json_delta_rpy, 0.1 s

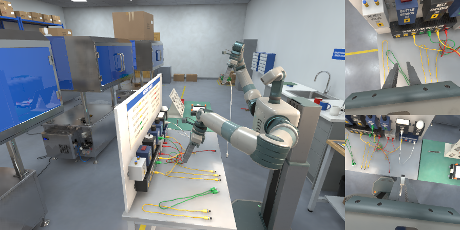R 321 -305 1360, 29 0 -96, 0 -100 0, 15. L 576 329 1058, 34 0 -94, 1 -100 0, 30. Base. Camera 542 1183 1623, 11 -93 -35, -99 -12 0

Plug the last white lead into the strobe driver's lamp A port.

{"right": {"position": {"x": 0.1, "y": 5.5, "z": 17.0}, "rotation": {"roll": 0.0, "pitch": -2.3, "yaw": 0.0}, "grip": 0.00}}
